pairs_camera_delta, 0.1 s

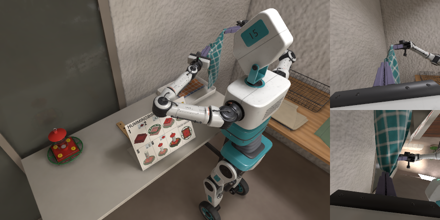R 388 -506 1357, -94 24 -22, 33 66 -68, 2. L 267 -384 1319, 47 -68 56, 88 33 -34, 3. Base. Camera 1120, 0 -72 -69

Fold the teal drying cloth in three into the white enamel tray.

R: position x=+5 y=-4 z=-16 rotation rx=+1.4 ry=-0.6 rz=-5.2 grip=-2 | L: position x=+20 y=+6 z=+8 rotation rx=+2.4 ry=+2.2 rz=+0.2 grip=-3
